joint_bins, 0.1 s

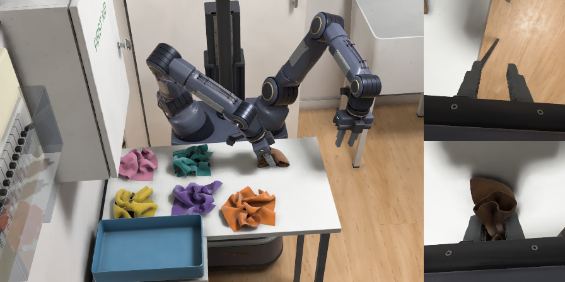R joints -27 38 19 96 -12 45 -42, 388 132 895, 1 41 -91, -100 -4 -2, 22. L joints 23 12 12 79 -13 87 -1, 434 362 1000, 0 -17 -99, -17 97 -17, 34. Torso joints 396. Base. Camera 1709 -53 2169, -75 -1 -66, 3 100 -5

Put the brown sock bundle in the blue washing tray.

128 127 128 127 128 130 128 43 128 128 128 128 128 128 128 78 128 128 128 128
